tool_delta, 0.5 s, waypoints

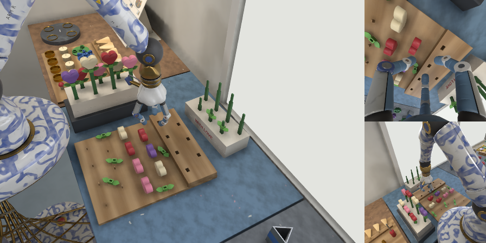R -71 683 690, 1 100 1, 89 -1 45, 44, tips 0 -30 147, 26 15 147, -26 15 147. Base. Camera 792, 2 71 70, 100 -4 0

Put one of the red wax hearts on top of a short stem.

R507468539501499502501t500500500i500500500m500500500 B500500500
